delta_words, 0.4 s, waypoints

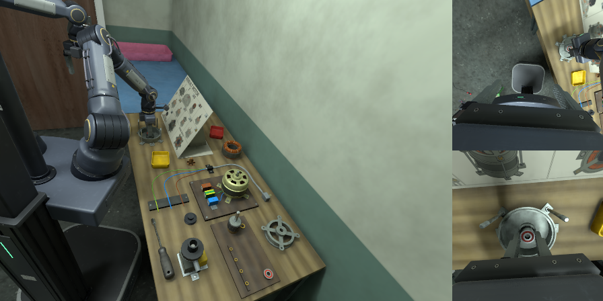R -282 742 1021, 0 100 -1, 41 -1 -91, 30. L -513 440 950, 0 100 0, 100 0 -8, 110. Base. Camera 780, 11 61 78, 98 -18 0

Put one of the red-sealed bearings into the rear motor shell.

R right 2 down 10 away 2 tipaway 0 close 30 L right 1 B500500500
